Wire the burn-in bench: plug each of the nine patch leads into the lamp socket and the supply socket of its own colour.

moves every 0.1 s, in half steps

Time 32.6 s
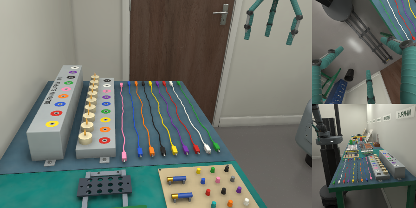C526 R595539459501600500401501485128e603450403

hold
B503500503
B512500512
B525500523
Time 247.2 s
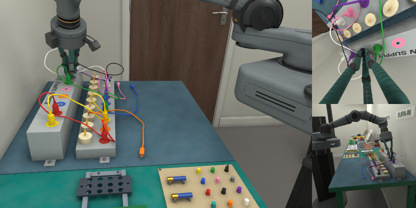C526 R431576460483590541536544418014e500494428

R502498501
hold
hold
hold
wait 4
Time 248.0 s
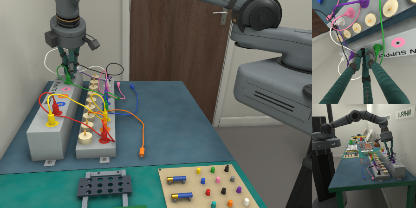C526 R431576460484590539537543417014e500493428

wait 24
R502498501500500500510
R502498501500500500507
hold
hold
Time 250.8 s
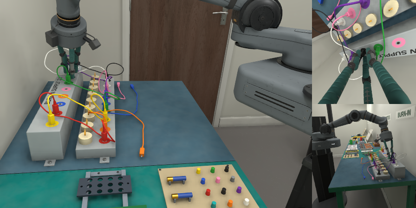C526 R431576460484590539537543417021e500493428

R500498496
R506468485
R514434469
R521408457491502500500
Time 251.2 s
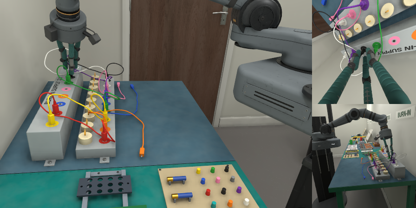C526 R432569457483590539537543417021e502488426

R532404449480504499500
R556424441467506498500
R582452430458508498500
R598474430450510496500
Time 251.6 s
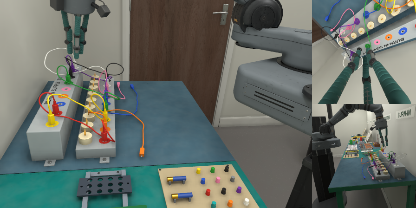C526 R444553444484597520533525409021e514472428

R601486429446512494500
R596496433444512491500
R593502436444510491500
R591506439444510491500
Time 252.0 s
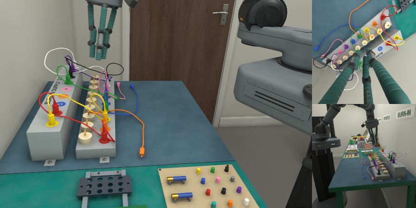C526 R464552430488598484526487404021e529462438

R590510441445510489500
R585520441443510488500
R581532441444510486500
R577550444445510484500
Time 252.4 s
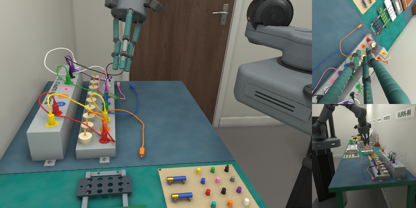C526 R481555418492587452518454413021e537462447

R572566445445508484500e483562550
R558584449448506486500
R547598457451506486500
R532604465457506487500
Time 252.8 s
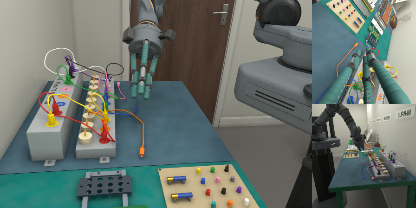C526 R496573405498560420506420440021e530479457

R520604474465504489500
R512590481475504491500
R507570488484502496500
R501540494494502499500
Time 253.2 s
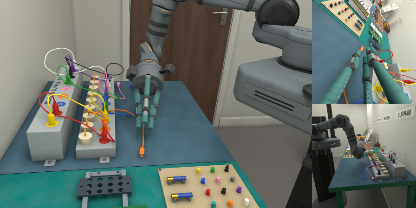C526 R499591401500542409500409458021e520505462

R501514498
hold
hold
R497504471502498501500
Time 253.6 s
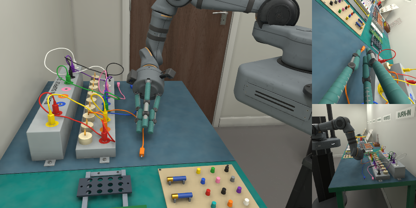C526 R500593401499542409499409458021e520507462

R495510445503496499500
R498516440
R499520454
R501522473
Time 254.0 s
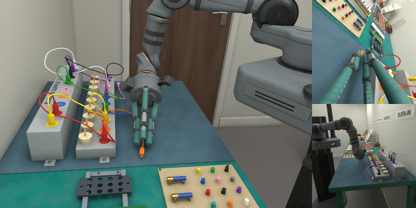C526 R499596390501543410500410457021e516508453

R500522487
R501516494
hold
hold
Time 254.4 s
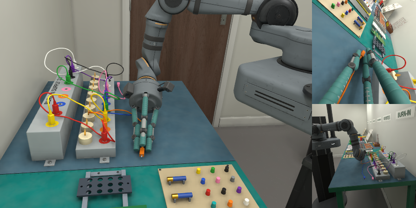C526 R499599388501543410500410457021e515511452

R500504500500498500479
R498506499
hold
hold
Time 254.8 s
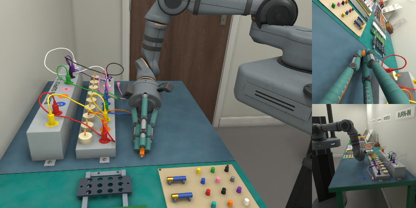C526 R499599388502542409500409458015e515512452

hold
hold
hold
hold
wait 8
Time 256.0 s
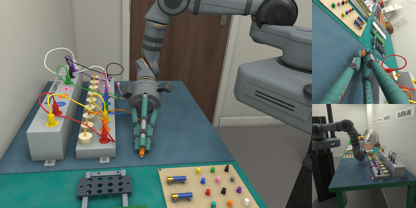C526 R499599388502542409500409458014e515512452

R498464508509492505500
R495424518516482508500
R489398526524468515500
R482390529526458518500
